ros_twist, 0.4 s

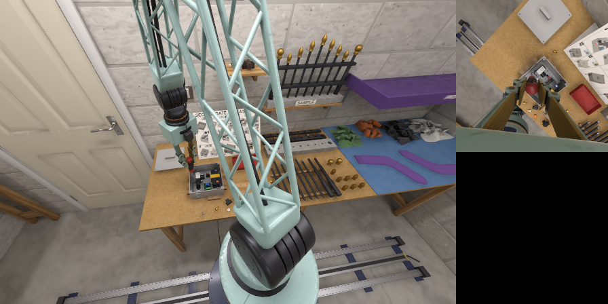R 497 -123 1050, 0 0 -100, -4 -100 0, 32. Base. Head -51 47. Camera 30 148 1652, 43 -53 -73, -77 -63 0

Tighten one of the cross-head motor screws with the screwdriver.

twist: {linear: {x: -0.001, y: 0.000, z: 0.010}, angular: {x: 0.00, y: 0.00, z: 0.16}}
gripper: {position: 0.000}
cmd_vel: {linear: {x: 0.000, y: 0.000}, angular: {z: 0.000}}
head: {pan: 0.00, tilt: 0.00}
